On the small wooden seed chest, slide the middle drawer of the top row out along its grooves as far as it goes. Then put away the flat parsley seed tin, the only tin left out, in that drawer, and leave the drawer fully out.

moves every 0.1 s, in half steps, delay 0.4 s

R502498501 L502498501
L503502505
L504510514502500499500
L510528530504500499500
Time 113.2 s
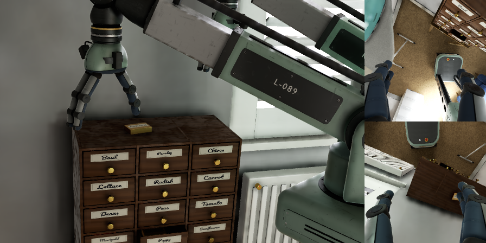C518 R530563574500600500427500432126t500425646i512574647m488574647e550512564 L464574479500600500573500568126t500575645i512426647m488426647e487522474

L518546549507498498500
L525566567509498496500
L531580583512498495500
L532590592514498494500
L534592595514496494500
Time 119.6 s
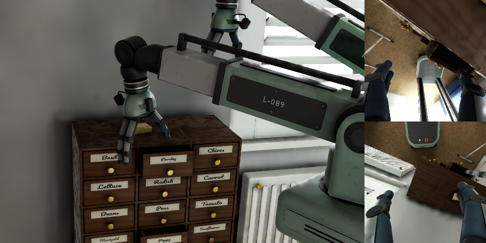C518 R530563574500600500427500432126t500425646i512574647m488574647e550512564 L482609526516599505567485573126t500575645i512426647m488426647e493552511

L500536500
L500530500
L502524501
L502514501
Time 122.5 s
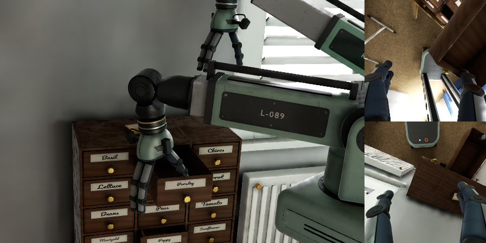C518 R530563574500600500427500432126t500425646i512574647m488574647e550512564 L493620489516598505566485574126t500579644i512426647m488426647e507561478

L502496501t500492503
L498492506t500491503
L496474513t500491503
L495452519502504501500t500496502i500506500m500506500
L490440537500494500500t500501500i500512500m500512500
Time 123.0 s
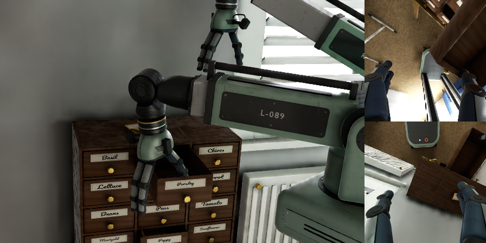C518 R530563574500600500427500432126t500425646i512574647m488574647e550512564 L493620488516599505565485575126t500578644i512426647m488426647e508561478

L486444556498482501500i500512500m500512500
L482458578495470503500i500511500m500511500
L479472590495462503500i500511500m500511500
L479480590495460503500i500511500m500511500
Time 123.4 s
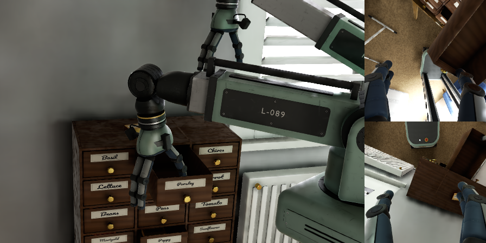C518 R530563574500600500427500432126t500425646i512574647m488574647e550512563 L493617490516599505566485574126t500571647i512427647m488427647e507558480

L480484588495460503500i500511500m500511500
L480486586495458505500i500511500m500511500
L479486590495456505500i500511500m500511500
L478486594495456505500t500499500i500505500m500505500
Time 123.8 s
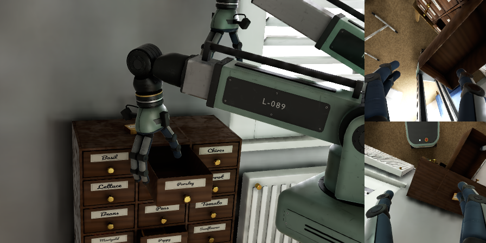C518 R530563574500600500427500432126t500425646i512574647m488574647e550512564 L490609499515599505557488581117t500574646i512440647m488440647e504552489

L477484595496456505500t500491502i500503500m500503500
L477484595496456505500t500495500i500504500m500504500
L478484594496456505500t500485500i500505500m500505500
L478484594495456503500t500485499
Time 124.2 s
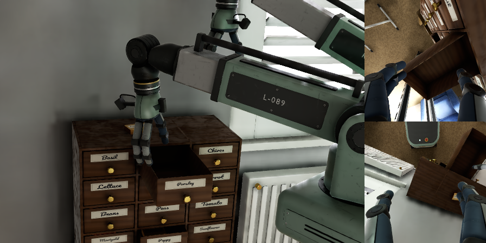C518 R530563574500600500427500432126t500425646i512574647m488574647e550512564 L486606517511599504533492594102t500574646i512455647m488455647e501549502

L478484594495454503500t500484499
L478484594495454505500t500486499
L478484594496454505500t500487500
L478484594496456505500t500487500
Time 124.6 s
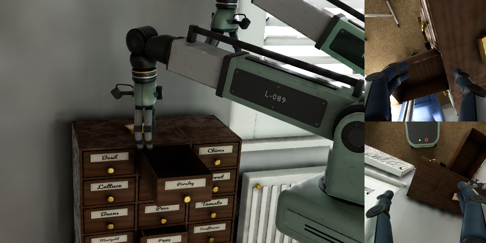C518 R530563574500600500427500432126t500425646i512574647m488574647e550512563 L482604533507600504507496600089t500567647i512460647m488460647e498547517

L479484592496456505500t500494500i500506499m500506499
L481484584496460505500t500486498i500513498m500513498
L483486574498464506500t500497500i500502500m500502500
L489488555499474504500t500499500i500496501m500496501
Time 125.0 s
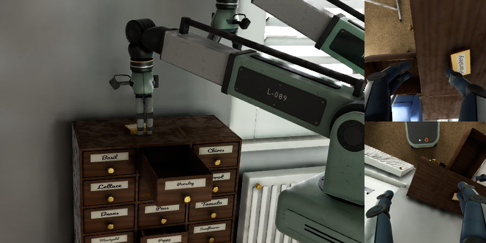C518 R530563574500600500427500432126t500425646i512574647m488574647e550512563 L477601549504600502480499598068t500548646i512462647m488462647e494544532

L492492537499482502500
Li500495500m500495500
L498498508
hold
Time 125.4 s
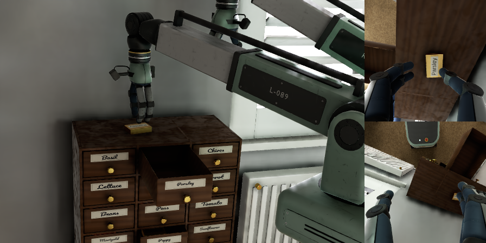C518 R530563574500600500427500432126t500425646i512574647m488574647e550512563 L474599564501600500456500590048t500535645i512470646m488470646e491542547

L502498501
hold
hold
hold
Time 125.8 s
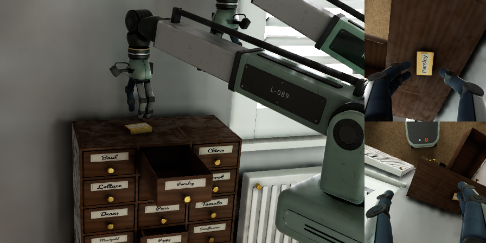C518 R530563574500600500427500432126t500425646i512574647m488574647e550512564 L472598569500600500449500586058t500538646i512463647m488463647e490541551

L500506500
L500516500
L502532501
L502542501
L502544501
L502536501t500495500i500505500m500505500
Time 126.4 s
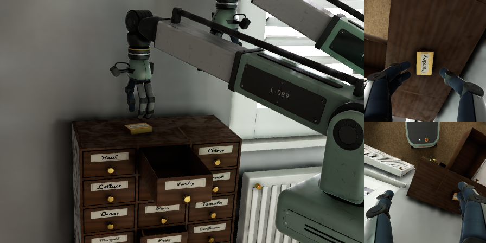C518 R530563574500600500427500432126t500425646i512574647m488574647e550512564 L473599569500600500450500586059t500538646i512462647m488462647e490541551

L502526501
L502520501t500495500i500505500m500505500
Lt500495500i500505500m500505500
L501504498t500495500i500505500m500505500
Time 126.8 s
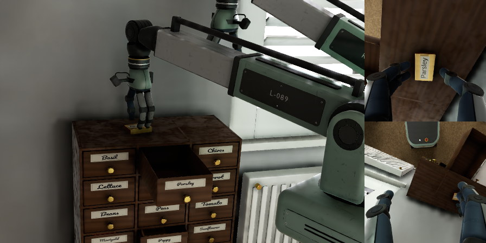C518 R530563574500600500427500432126t500425646i512574647m488574647e550512564 L473605569500600500450500586059t500538646i512462647m488462647e490547551

Lt500495500i500505500m500505500
Lt500494500i500505500m500505500
Lt500494500i500505500m500505500
Lt500496499i500503500m500503500
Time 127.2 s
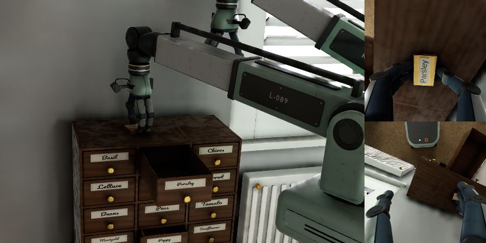C518 R530563574500600500427500432126t500425646i512574647m488574647e550512564 L473609569500600500450500586047t500532646i512468647m488468647e491550551

L500490500t500487496i500510498m500510498
L500482500t500478492i500516495m500516495
L500466500t500476491i500519494m500519494
L502456501t500475491i500520494m500520494
L502456501
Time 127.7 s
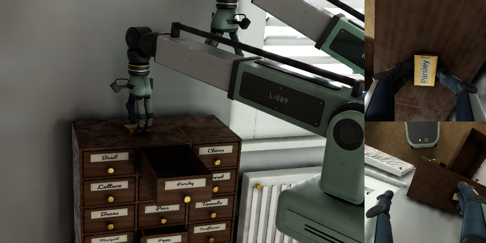C518 R530563574500600500427500432126t500425646i512574647m488574647e550512564 L473609569500600500450500586040t500528646i512471647m488471647e490551551

L502466501
L500478500t500476491
hold
L500496500
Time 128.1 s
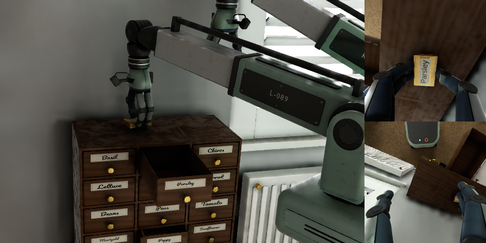C518 R530563574500600500427500432126t500425646i512574647m488574647e550512564 L473604569500600500450500586037t500527645i512472647m488472647e490547551

hold
hold
L507500490500502500500
L515500477500504500500
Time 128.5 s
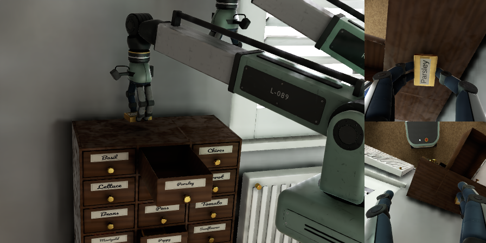C518 R530563574500600500427500432126t500425646i512574647m488574647e550512564 L473601569500600500450500586037t500527645i512472647m488472647e490543551

L527500454500506500500
L540500432500510500500
L554502409500514500500
L563502395500516500500
L567502386500518500500
L568502382500518500500
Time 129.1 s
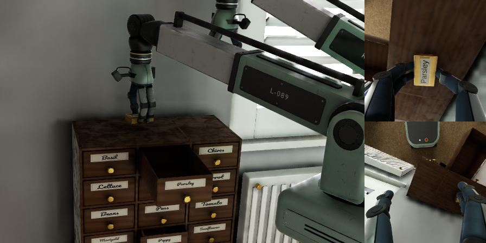C518 R530563574500600500427500432126t500425646i512574647m488574647e550512564 L474601567500600500451500587037t500527645i512472647m488472647e492543548

L570506383498518499500
L567512386498518499500
L558532404498514499500
L544554425500510500500
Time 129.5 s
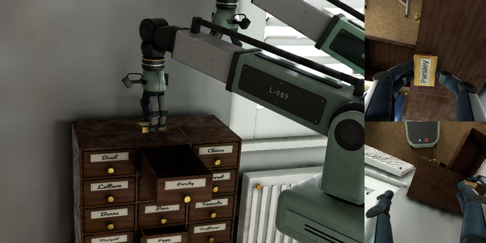C518 R530563574500600500427500432126t500425646i512574647m488574647e550512564 L485602549500600500459500591037t500527645i512472647m488472647e503545532

L527576454
L515588477
L504590493
L502582499
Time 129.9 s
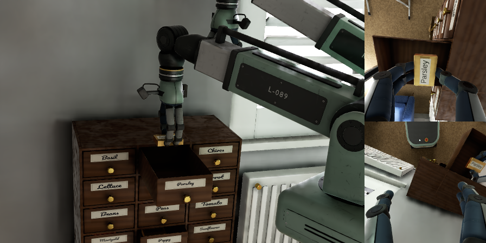C518 R530563574500600500427500432126t500425646i512574647m488574647e550512564 L495603531500600500468500595037t500527645i512472647m488472647e516547513

L500560500
L500540500
L500526500
L500520500
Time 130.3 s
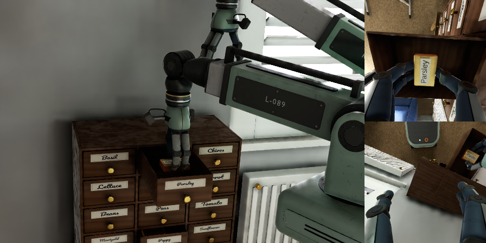C518 R530563574500600500427500432126t500425646i512574647m488574647e550512564 L500618523500600500471500596037t500527645i512472647m488472647e520559508

hold
hold
hold
L502498501t500487497i500510498m500510498
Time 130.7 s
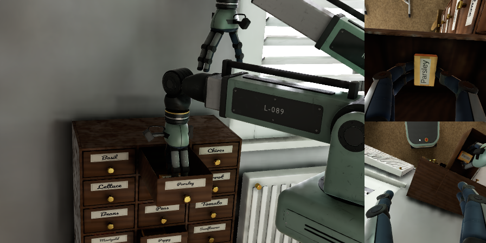C518 R530563574500600500427500432126t500425646i512574647m488574647e550512564 L500627523500600500471500596037t500527645i512472647m488472647e520566508

L502496501t500499500i500501500m500501500
Lt500502500i500498500m500498500
L500496500t500504500i500496500m500496500
L500488500t500509500i500491500m500491500
L500474500t500510500
L500448500t500506500i500495500m500495500
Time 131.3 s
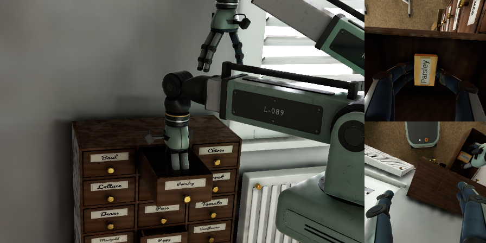C518 R530563574500600500427500432126t500425646i512574647m488574647e550513564 L500629523500600500471500596039t500528646i512472647m488472647e520567508

L502424501
L500400500
L502384501
L500384500
